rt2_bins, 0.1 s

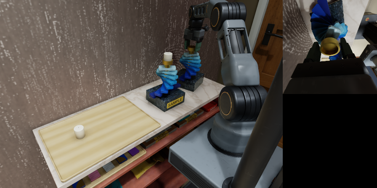R 514 -328 235, 0 0 -100, -99 -12 0, 57. Base. Camera -124 563 581, 66 -53 -53, -63 -78 -1

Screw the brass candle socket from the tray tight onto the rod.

0 128 128 129 128 128 153 100 128 128 128
